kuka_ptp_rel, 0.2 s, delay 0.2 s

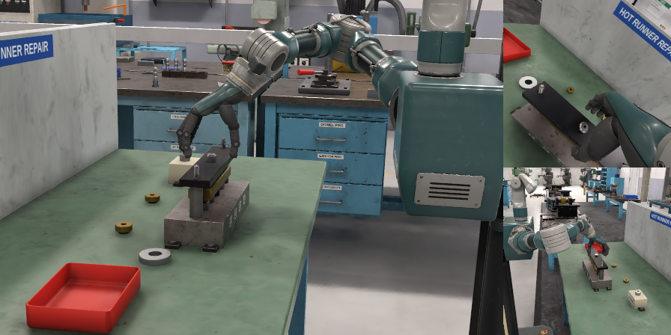R joints 124 60 -111 130 79 -63 65, 462 -115 147, -3 9 -100, 98 20 -1, 73, tips 15 3 124, 21 91 125, 4 91 125, -13 91 122, -28 93 108. Torso joints 574. Base. Camera 172 1201 450, 15 -96 -24, -99 -16 2

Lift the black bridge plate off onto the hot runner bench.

PTP_REL {A1 -0.25, A2 0.04, A3 -0.11, A4 0.10, A5 -0.41, A6 0.12, A7 0.17}
GRIP(70.2)
